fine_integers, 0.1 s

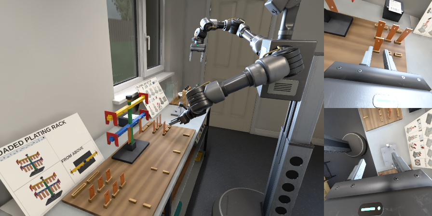R 561 -339 477, 4 38 -92, 100 -8 1, 76. L 606 93 117, 82 -1 -57, -2 -100 0, 31. Base. Camera 261 1186 654, 33 -87 -36, -93 -36 1
56076,-33862,47665,-20904,-19343,-4223,7641,60559,9320,11747,27776,-236,14515,3053,0,0,0

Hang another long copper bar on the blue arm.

56072,-33857,47674,-20906,-19343,-4223,7641,61336,9275,11230,27776,-239,14511,4053,2,0,-6
